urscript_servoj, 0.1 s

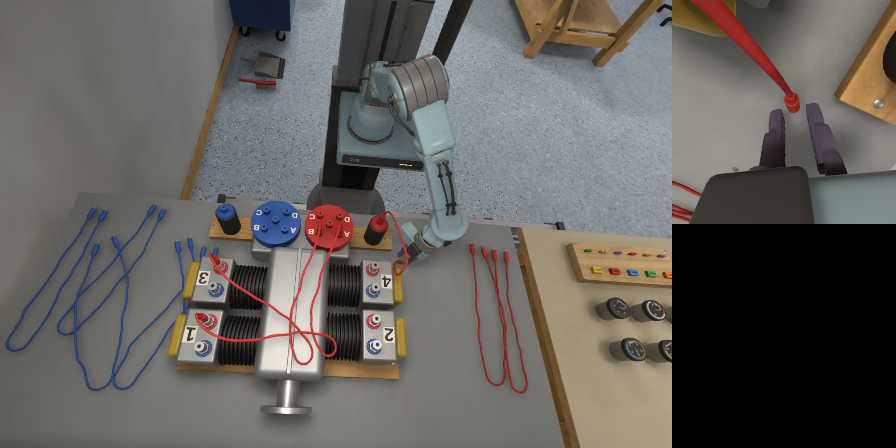R joints 3 47 29 110 -81 49 118, 555 104 41, 19 -26 -95, -82 -58 -1, 21. Torso joints 576. Base. Camera 901 -174 883, -47 7 -88, -4 99 10
servoj([0.0457, 0.8252, 0.5120, 1.9280, -1.4099, 0.8595, 2.0524])
rq_move(182)
set_torso([0.576])
set_base([0.000, 0.000, 0.0000])

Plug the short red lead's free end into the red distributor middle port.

servoj([0.0246, 0.8361, 0.4732, 1.9360, -1.4664, 0.8381, 2.1272])
